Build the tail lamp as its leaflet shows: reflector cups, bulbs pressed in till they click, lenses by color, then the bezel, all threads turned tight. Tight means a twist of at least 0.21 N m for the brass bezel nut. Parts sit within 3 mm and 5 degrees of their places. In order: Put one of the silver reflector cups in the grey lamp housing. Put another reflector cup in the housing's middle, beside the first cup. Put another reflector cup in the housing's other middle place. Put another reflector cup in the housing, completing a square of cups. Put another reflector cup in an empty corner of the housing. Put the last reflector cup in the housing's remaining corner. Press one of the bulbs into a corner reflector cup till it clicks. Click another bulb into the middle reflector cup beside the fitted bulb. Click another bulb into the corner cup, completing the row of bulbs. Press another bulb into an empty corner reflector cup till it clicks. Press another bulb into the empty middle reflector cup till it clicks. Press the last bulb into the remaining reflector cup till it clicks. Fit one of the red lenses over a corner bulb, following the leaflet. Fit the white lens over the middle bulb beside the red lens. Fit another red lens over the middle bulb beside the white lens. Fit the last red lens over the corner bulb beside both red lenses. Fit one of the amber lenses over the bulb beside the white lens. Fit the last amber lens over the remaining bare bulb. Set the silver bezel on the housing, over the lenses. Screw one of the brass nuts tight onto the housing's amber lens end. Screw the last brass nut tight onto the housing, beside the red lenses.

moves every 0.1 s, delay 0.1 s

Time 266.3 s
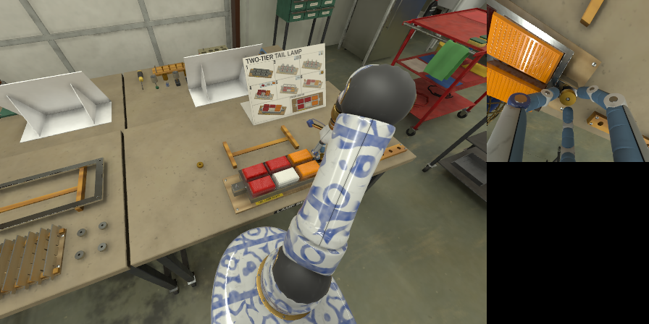C553 R580656379500600500588500547033t500476646i521512647m479512647e552547317

R500499500500440500500
R500499500500440500500
R500500500500440500500
R500500500500439500500e517503492
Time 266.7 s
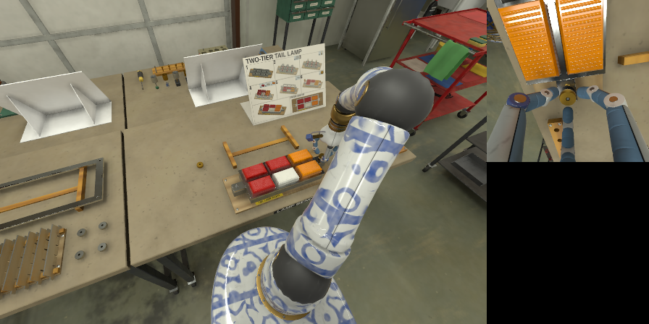C553 R580656379500600500520500598033t500475646i521512647m479512647e557547315

R500500499500440500500
R500500500500440500500
R500500500500440500500
R500500500500440500500
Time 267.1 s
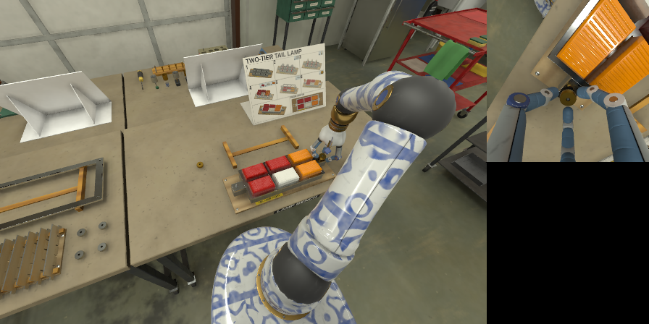C553 R580656379500600500438500578033t500475646i521512647m479512647e564549312

R500500500500440500500
R500500500501440500500
R500499500501440500500
R500500499500441500500e518508493
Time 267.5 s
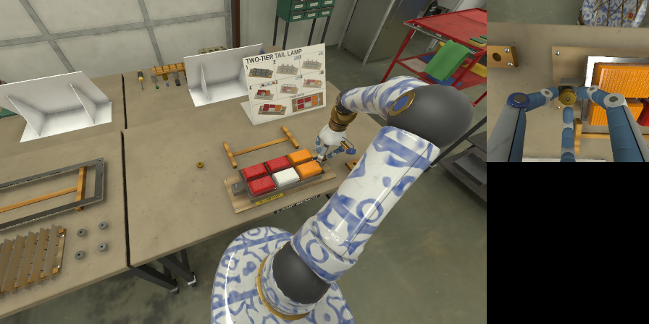C553 R580656379500600500400500501033t500475646i521513647m479512647e570551309

R500500500500440499500
R500500500500443500500
R500500500500454500500
R500501500500467500500t500502500i498499500m502498500
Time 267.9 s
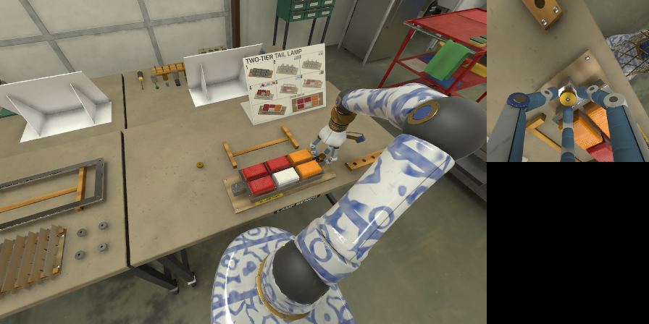C553 R580656378500600500433500426033t500475646i521513647m479512647e577554307

R500501500500481500500t500505500i496497500m504497500
R500501500500492500500
R500500500501501500500t500505500i496497500m505498500
R500500500501509500500t500501499i498499499m502499499
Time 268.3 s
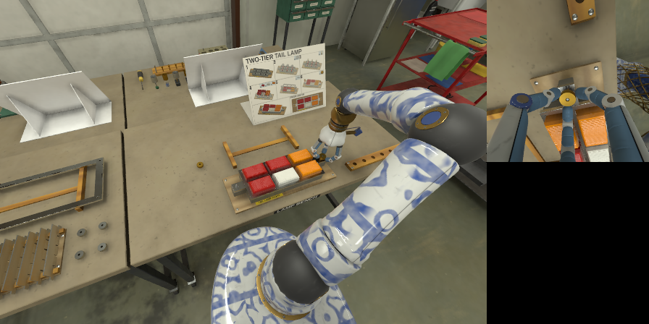C553 R580656379500600500461500408026t500479646i519510647m481510647e580556306

R500500500500528500500t500504498i494497497m506496497
R500500500499547500500t500505497i492497496m508495496e489494504
R500499500500557500500t500506498
R500499500500558500500t500506498i492496497m508494496
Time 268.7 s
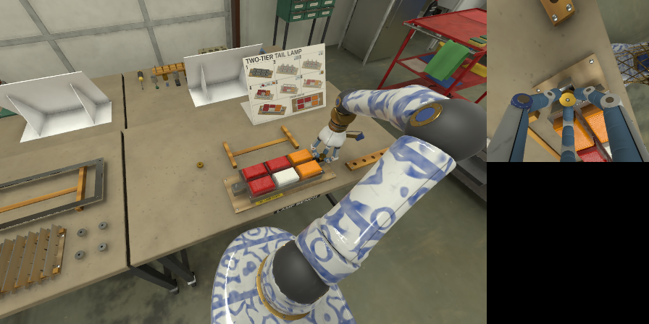C553 R580656378500600500430500429023t500480646i517509646m483510646e577554307

R500499500500559500500t500507497i491495496m509493495
R500500500500559500500i490495496
R500500500500558501500i490496495m509493495
R500499500500558501500
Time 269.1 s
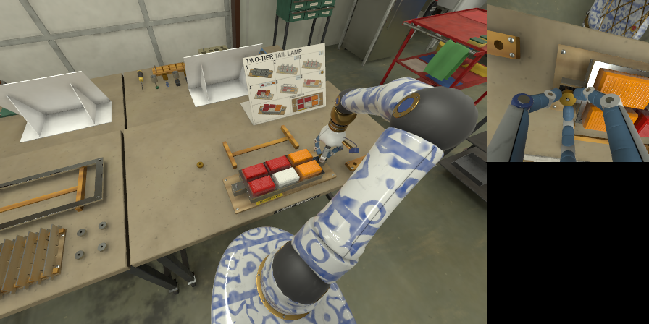C553 R580656379500600500400500506022t500481646i517509646m483510646e570551310

R500499500500558500500
R500500500499559500500
R500500500500559500500
R500499500500558500500e489497505
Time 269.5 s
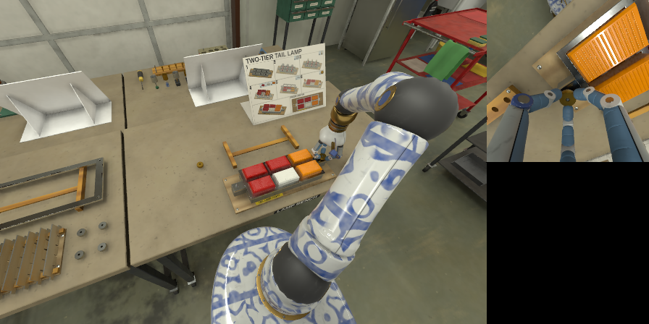C553 R580656379500600500438500579022t500481646i517509646m483510646e563549312

R500499500500558500500
R500500500500558501500
R500500500500558501500
R500500500500558500500
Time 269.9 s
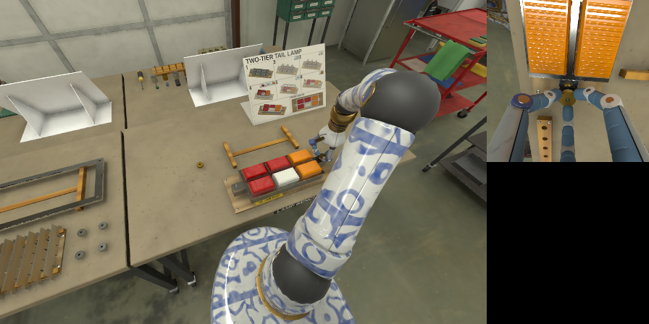C553 R580656379500600500518500598022t500481646i516509646m483510646e558548315

R500500500500559500500
R500500500500559500500i491496496m509492495
R500500500500558500500
R500500500500558500500
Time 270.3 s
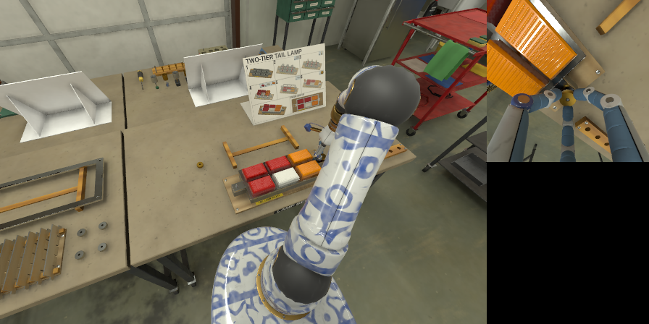C553 R580656379500600500586500551022t500481646i516509646m483510646e552547317

R500500500500558500500
R500500500500558500500e490501505
R500500500500557500500
R500500500500558500500
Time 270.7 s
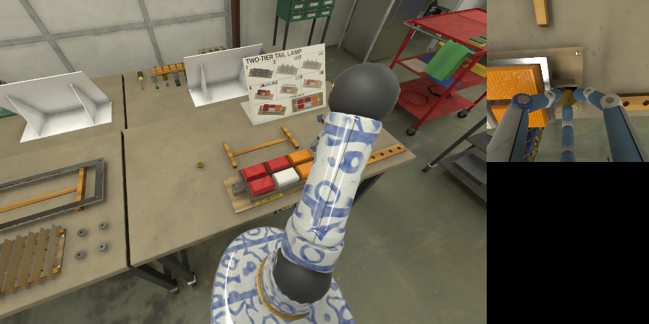C553 R580656379500600500595500470022t500481646i516509646m483509646e547548320

R500500500500558500500
R500500500500558500500
R500500500500558501500
R500500500500558501500
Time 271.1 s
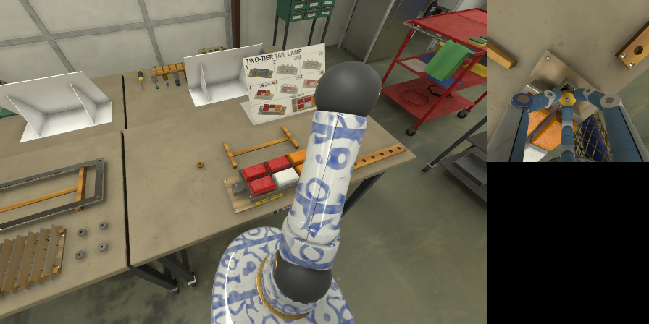C553 R580656379500600500541500409022t500480646i516509645m483509646e541548323

R500500500499558500500
R500500500499554500500
R500500500500535500500i492495496
R500500500500514500500
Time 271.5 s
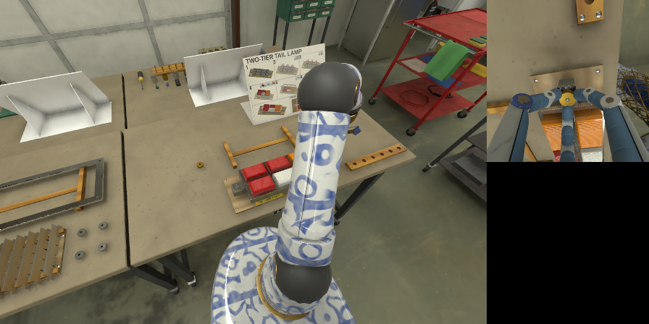C553 R580656379500600500460500408022t500481646i516509645m483509646e535550326

hold
hold
hold
hold
hold
